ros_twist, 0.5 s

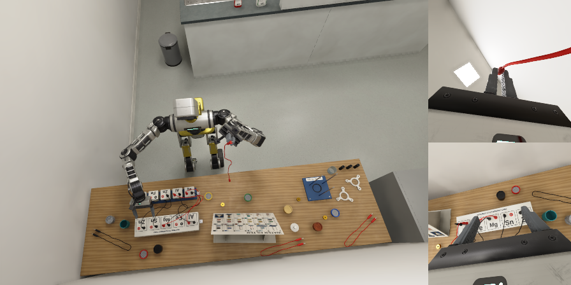R 642 -319 1087, 64 0 -77, 1 -100 0, 90. L 447 209 1573, 69 -11 72, 58 67 -46, 10. Base. Camera 858 144 2467, -42 -1 -91, 10 99 -5

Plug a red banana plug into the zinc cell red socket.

right_twist: {linear: {x: 0.000, y: 0.000, z: 0.000}, angular: {x: 0.00, y: 0.00, z: 0.00}}
right_gripper: {position: 0.090}
left_twist: {linear: {x: 0.001, y: 0.001, z: -0.001}, angular: {x: 0.00, y: 0.00, z: 0.00}}
left_gripper: {position: 0.000}
cmd_vel: {linear: {x: 0.136, y: 0.000}, angular: {z: -0.005}}
